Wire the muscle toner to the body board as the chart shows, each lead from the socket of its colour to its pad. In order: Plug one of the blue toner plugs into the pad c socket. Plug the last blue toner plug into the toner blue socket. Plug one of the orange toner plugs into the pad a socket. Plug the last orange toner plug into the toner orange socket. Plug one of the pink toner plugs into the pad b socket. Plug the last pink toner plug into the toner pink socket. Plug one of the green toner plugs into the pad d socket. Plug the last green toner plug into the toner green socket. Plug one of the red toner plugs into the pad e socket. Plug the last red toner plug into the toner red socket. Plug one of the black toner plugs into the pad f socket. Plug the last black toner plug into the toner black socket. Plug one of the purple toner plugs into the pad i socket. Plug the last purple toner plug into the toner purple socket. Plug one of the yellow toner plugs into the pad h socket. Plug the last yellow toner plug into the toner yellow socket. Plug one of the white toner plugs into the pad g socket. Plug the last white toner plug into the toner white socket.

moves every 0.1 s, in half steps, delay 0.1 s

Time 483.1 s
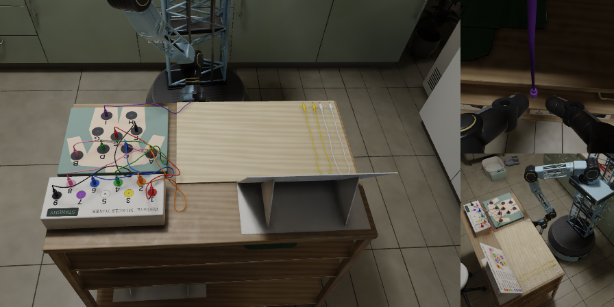C553 R483839537508573432400502491019t500478676i530625657m500520678r470623658e431689547

R504498497r500502498
R504498497498500500500
R502498500498500500500
hold
Rr500503497
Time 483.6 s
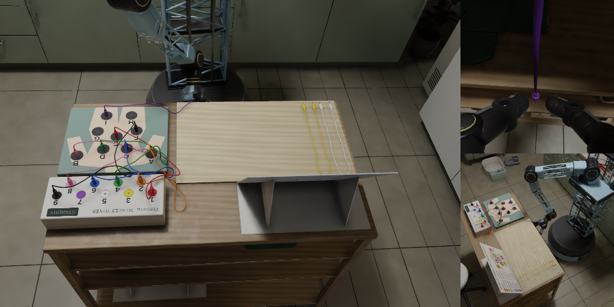C553 R484838537508571430400503491019t500478676i530625657m500520678r470623659e431690547

hold
hold
Re510500496
Re526494488
Re538492484
Re540492483
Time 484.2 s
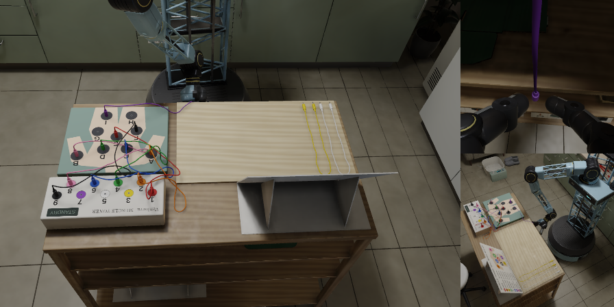C553 R484838537509571430400503490019t500478676i530625657m500520678r470622659e436689545

Re538490484
R500502498e539500488
R501508496494504501500e523516494
R501518496490506500500e509542505
R503528495484510499500
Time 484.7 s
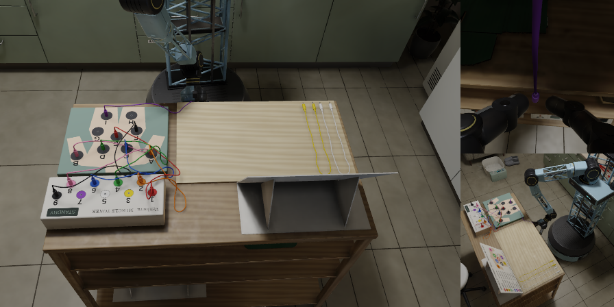C553 R484839536508570429400503492019t500478676i530625657m500520678r470622659e443689543

R505538493477512498500
R507540491475514498500
R505540491475514498500
R504534487480512499500e514574522
R502528488486508498500e530548509
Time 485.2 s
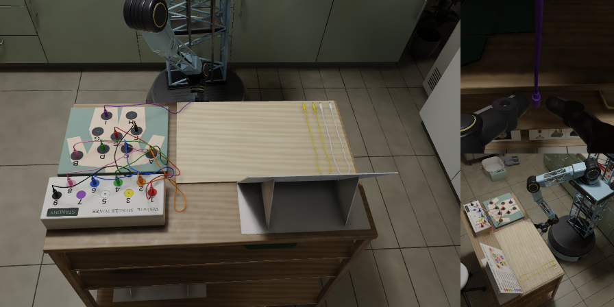C553 R485848534501555417400503502019t500478676i530625657m500520678r470622659e443711548

R502516488e525524502
R501508492e510508500
R499502496
hold
hold
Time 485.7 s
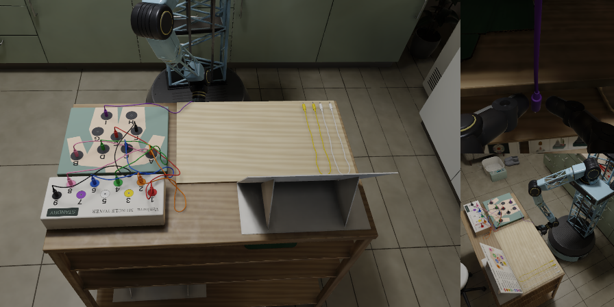C553 R485852531498550413400504505019t500478676i530625657m500520678r470622659e448717549

Rt500501500m500498500r500502498
Rt500504500m500495500
hold
Rt500504500m500495500r500503497
Rt500504500m500495500
Rt500504500m500495500
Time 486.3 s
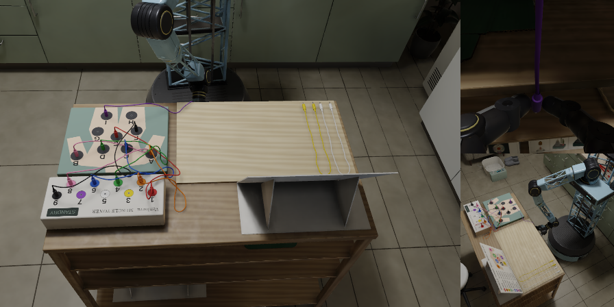C553 R485852531498550413400504505010t500481676i530625657m500515678r470621660e448717549

Rt500499500m500499500
Rt500502499i500498502m500495498r500503497
Rt500505498i500493506m500491496r500499501
Rt500508497m500489495r500495504
Ri500492506r500492506
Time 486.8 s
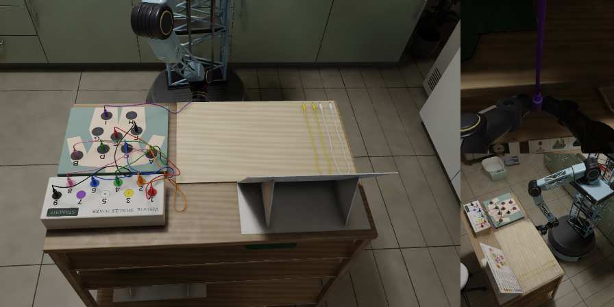C553 R485852531498550413400504505007t500482676i530621660m500513678r470619662e448717549

Rt500508497i500492506m500489496r500492506e523498492
Ri500492506r500492506e542494485
Ri500492505r500492505e548494484
Ri500492505r500495503e548494486
Ri500492505r500498501e550492486
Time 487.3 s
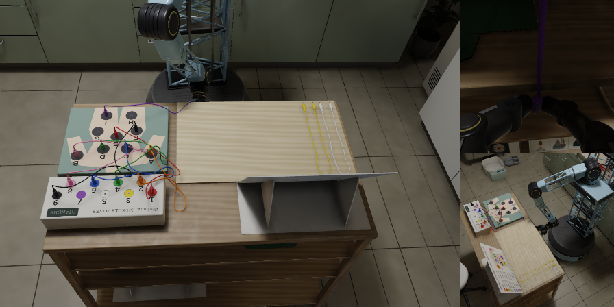C553 R485852531498550413400505505006t500483675i530612666m500513678r470607671e457715546

Ri500492505r500496502e551492488
R502500498e551494490
Ri500492505r500495503e551492490
R500504498i500492505r500495502e541498493
R500510502
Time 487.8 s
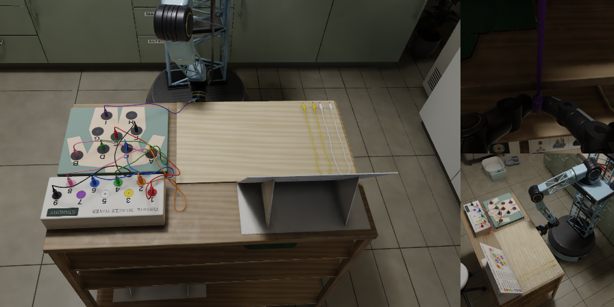C553 R485852532497550413400505506006t500483675i530610668m500513678r470602673e469714543

R499518506i500492505r500497501
R500526512i500492505r500496502
R500526514i500492504r500496502
R500522512
R499514506t500504499i500499500m500494498r500499500
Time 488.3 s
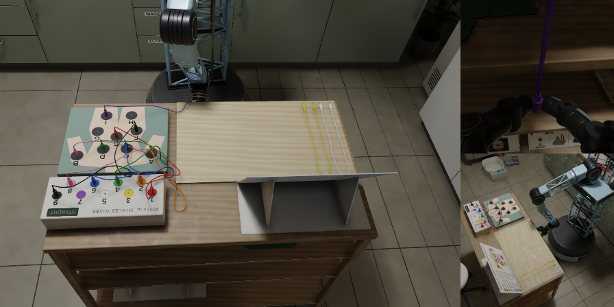C553 R485858534498550413400504505006t500483675i530599675m500513678r470596676e470720545

Rt500501500i500504498m500499500r500502499
Rt500499500m500501500
hold
R500500502t500499499m500501499
Rt500498500
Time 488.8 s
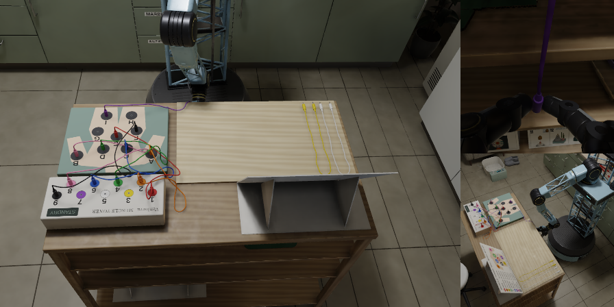C553 R485859535498550413400504505009t500482676i530601673m500515678r470597675e470721546

Rt500495500m500504500
Rm500504500
Ri500507496m500505500r500508496
Rt500499500i500515491r500517490
R500496502i500516489r500519489
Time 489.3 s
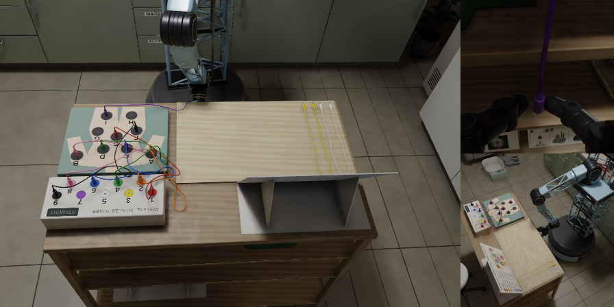C553 R485859535498550413400504505018t500477676i530604672m500519678r470601674e470721546

R499490504i500514490r500516489
R499482508i500510492r500512491
R500474512i500507494r500508493
R500472512
R500478510r500502498
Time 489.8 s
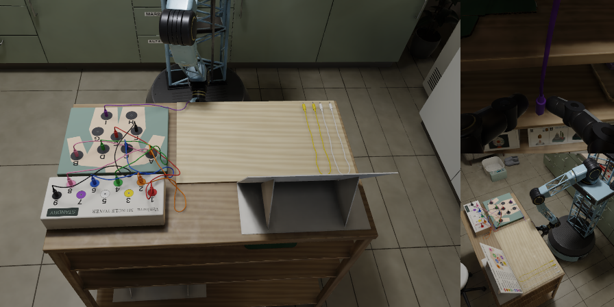C553 R485855537498550414400504505020t500477676i530623659m500520678r470622659e469718544

R499488506i500504496
Rr500503497
Rr500505496
R500500500
hold
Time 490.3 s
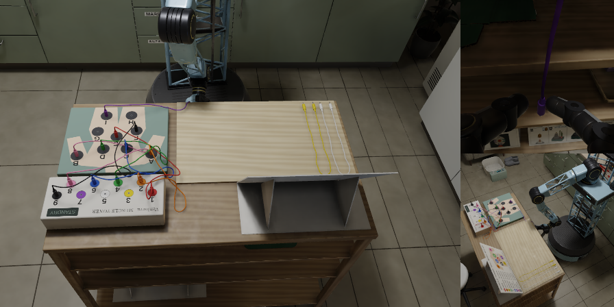C553 R485852538498550413400504505020t500477676i530622660m500520678r470621660e469717544

hold
Rr500502498
R500498498504500501500
R498496498510500500500
R495494495518498501500e503450481
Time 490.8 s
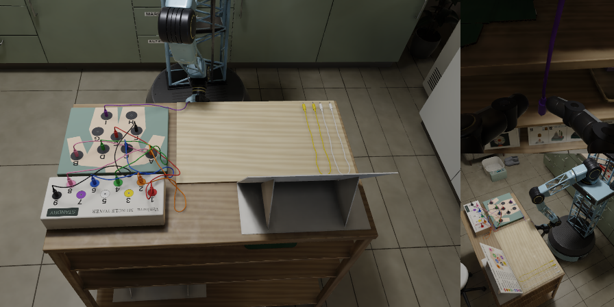C553 R485852538498552415400504505020t500477676i530622660m500520678r470623659e469714543

R491492493529496501500
R491490493535494500500
R491492493535496500500
R494494491527496502500
R497500492516498501500
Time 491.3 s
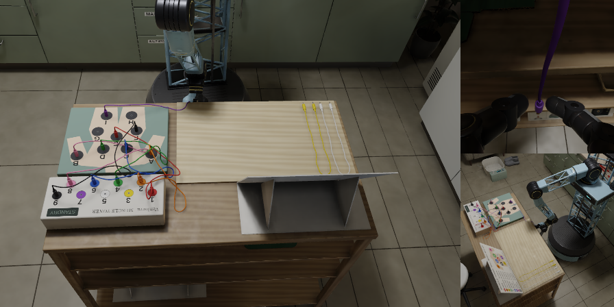C553 R483851537500570429400503503020t500477676i530622660m500520678r470623659e468698538

R499502494
hold
hold
hold
Rt500503500i500503497m500497500r500502498
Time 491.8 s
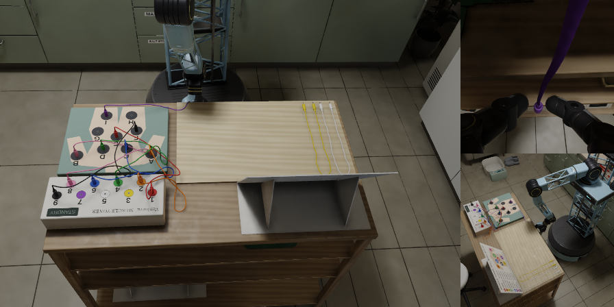C553 R482851536501575434400502502020t500477676i530622660m500520678r470623659e469693537

Rt500504500m500496500
Rt500504500m500496500
Rt500504500m500496500
Rt500504500m500496500
Rt500504500m500496500
Rt500504500m500496500
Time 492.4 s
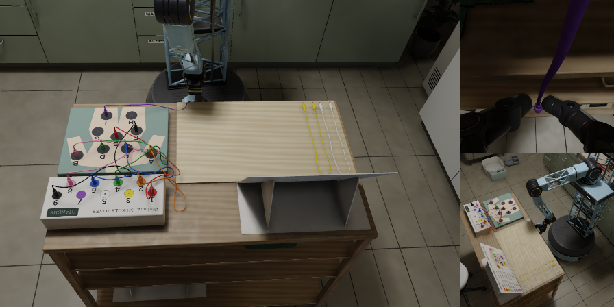C553 R482851536501575434400502502008t500483676i530621661m500515678r470622660e469693537

Rt500504500m500496500
Rt500504500m500496500
Rt500501500m500499500
Rt500504499i500503498m500494498r500502498
Rt500507497i500499501m500489495r500498502
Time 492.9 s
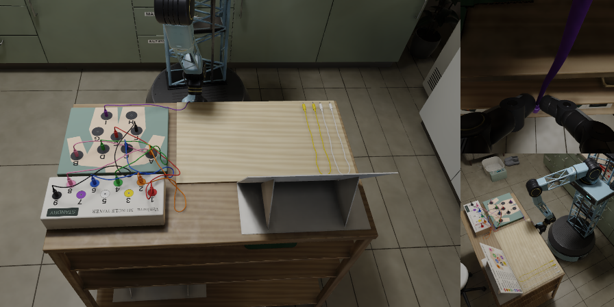C553 R482851536501575434400502502003t500486676i530621660m500512679r470622660e469693537

Rt500508496i500494505m500487494r500493505
Rt500508497i500492506r500491507
Ri500491507r500492506
Ri500492505m500488495r500496503
Ri500492505
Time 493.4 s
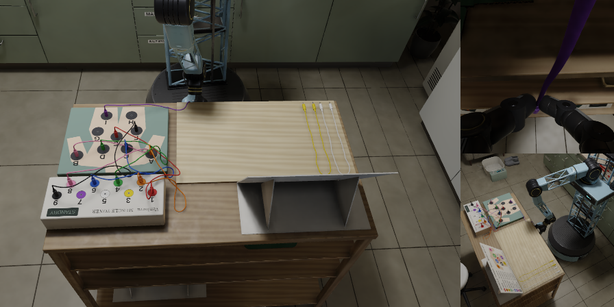C553 R482851536501575434400502502001t500487676i530614666m500511678r470610669e469693537

Ri500493505
Ri500492505r500499500
R498498502
R499494506i500499500
R500488512i500499500r500496502
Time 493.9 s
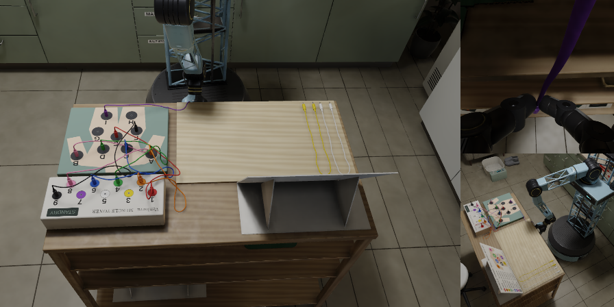C553 R482851536501575434400502502001t500487676i530602674m500511678r470607671e468693537

R499482516i500498501r500494504
R498478523
R497472529i500496502r500495502e504486497
R493466534r500499500
R488460536
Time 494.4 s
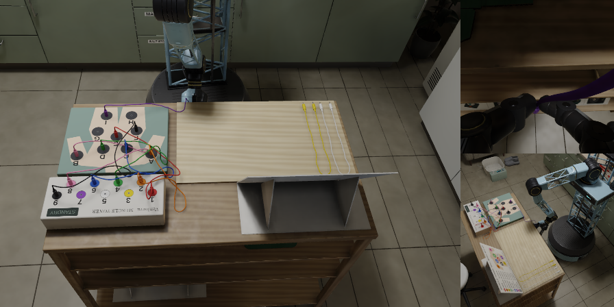C553 R482844542501575434400502502001t500487676i530599675m500511678r470600675e468689537

R475458532i500498500r500497501
R463458524
R450458516i500498501
R435458511i500498501r500496501
R424458504e454452503
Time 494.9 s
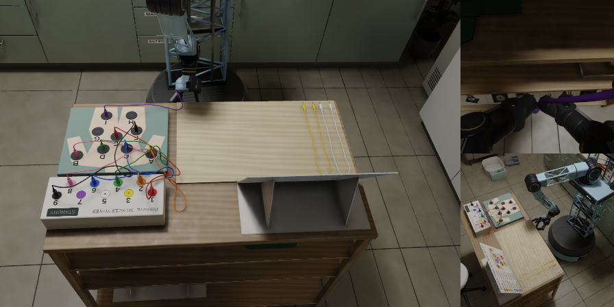C553 R472833549500575434400502502001t500487676i530596676m500511678r470597675e459680537

R413458498e452448506
R406458493e443446511
R401458492
R401458492e442444518
R402458494e448444519
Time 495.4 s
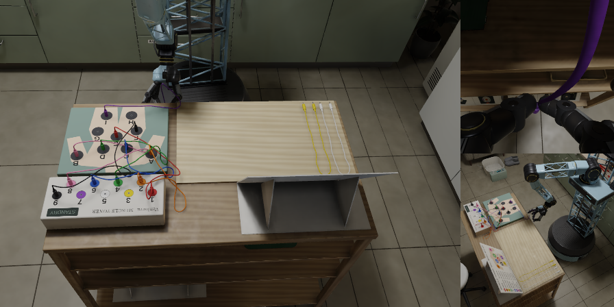C553 R447821549501575434400502502001t500487676i530595676m500511678r470594676e444666541

R404456493e451440520
R407456491e453440522
R415454490e459440523
R427448486e471434521
R443442483e481432521
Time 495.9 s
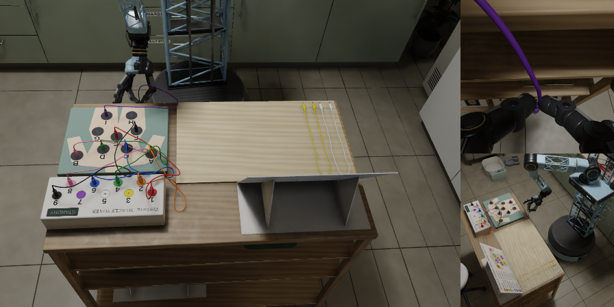C553 R424810547501575434400502502001t500487676i530595676m500511678r470594676e434653546

R456436479e495424519
R471430474e509416517
R485424472e521412517
R495420468
R498416464
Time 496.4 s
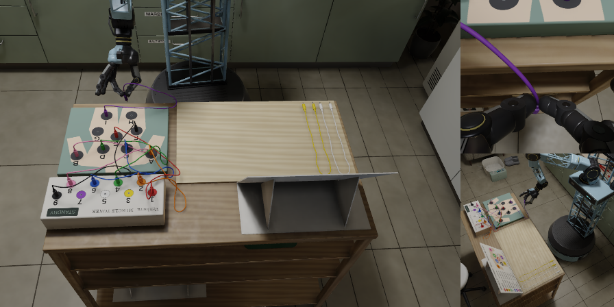C553 R414790540501575434400502502001t500487676i530595676m500511678r470594676e435627553

R497414460
R499414458e536406535
R499412454e539408538
R496410450e536408545
R494410448e534414547
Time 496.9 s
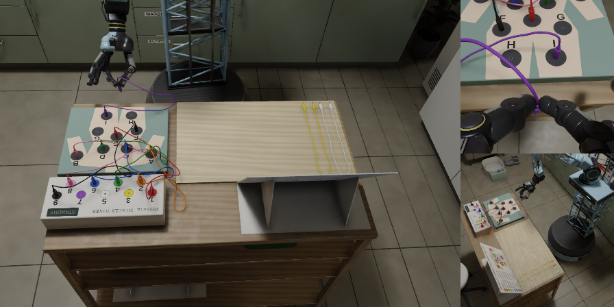C553 R413769530500575434400502502001t500487676i530595676m500511678r470594676e443606560

R495412446
R494420440500504500500
R493430434500508500500
R494442426500512502500
R495456418498516502500e541478505
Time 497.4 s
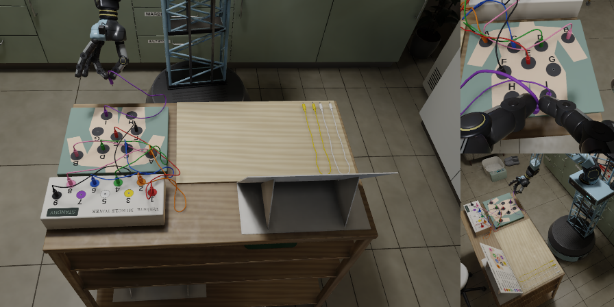C553 R411745512498575434400502506001t500487676i530595676m500511678r470594676e453584574

R493470410498522502500e547496488
R492482402499528504500e553510475
R493492398497530505500e561524464
R495498395497532507500e569536452
R493500394497534507500e578546447
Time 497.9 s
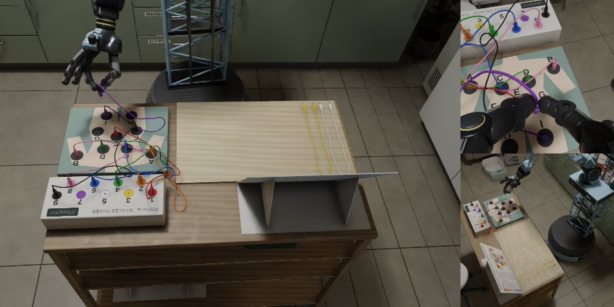C553 R408739489483574435403501526001t500487676i530595676m500511678r470594676e463586569

R493500394497534507500e586554445
R493502394497534507500e592566442
R492500392497534507500e596576442
R494500390497534507500e596590442
R492502392497534507500
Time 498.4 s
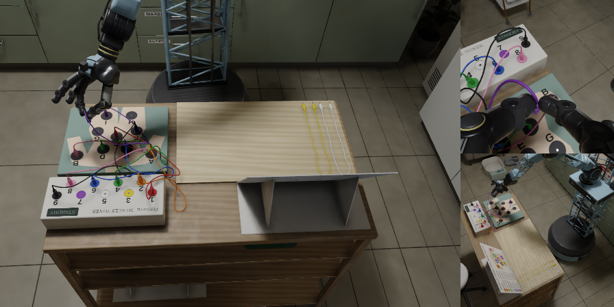C553 R405738460462573443416498554001t500487676i530595676m500511678r470594676e481600556

R493502394497534507500
R493504396497532507500
R496508401497528507500
R495516410497526507500e520622460
R493526420497522507500e498618466
